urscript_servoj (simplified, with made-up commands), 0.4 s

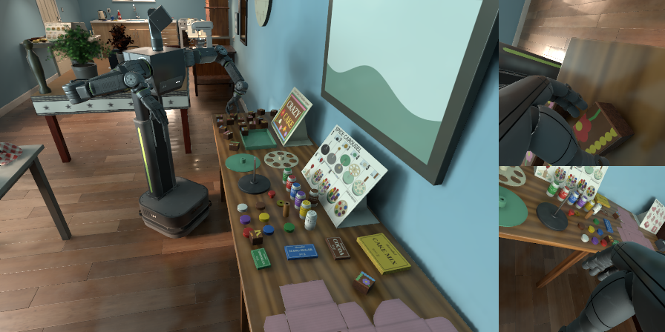R joints 125 104 -114 134 -108 71 -148, 392 -378 289, 0 0 -100, 100 0 0, 81, tips 13 -10 103, 18 89 104, 3 90 105, -11 90 102, -24 88 86. L joints 97 87 -135 104 107 -68 -160, 293 413 52, 28 -17 -94, 92 32 22, 58, tips 13 -4 105, 20 -74 105, 6 -74 106, -9 -33 56, -18 -32 50. Torso joints 777. Base. Camera 1364 -1234 806, -42 74 -53, 87 50 2
right: servoj([2.1870, 1.8171, -1.9917, 2.3326, -1.8878, 1.2424, -2.5770])
right: rq_move(0)
right: set_thumb([0.013, -0.010, 0.103])
right: set_index([0.018, 0.089, 0.104])
right: set_middle([0.003, 0.090, 0.105])
right: set_ring([-0.011, 0.090, 0.102])
right: set_little([-0.024, 0.088, 0.086])
left: servoj([1.6981, 1.5157, -2.3591, 1.8162, 1.8642, -1.1882, -2.7968])
left: rq_move(73)
left: set_thumb([0.013, -0.004, 0.105])
left: set_index([0.020, -0.074, 0.105])
left: set_middle([0.006, -0.074, 0.106])
left: set_ring([-0.009, -0.033, 0.056])
left: set_little([-0.018, -0.032, 0.050])
set_torso([0.777])
set_base([0.000, 0.000, 0.0000])

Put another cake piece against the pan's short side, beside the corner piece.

right: servoj([2.1873, 1.8194, -1.9907, 2.3342, -1.8874, 1.2434, -2.5779])
left: servoj([1.6520, 1.4804, -2.3772, 1.7930, 1.8727, -1.1176, -2.8115])
left: set_index([0.020, -0.075, 0.105])
set_base([0.000, 0.000, -0.0003])
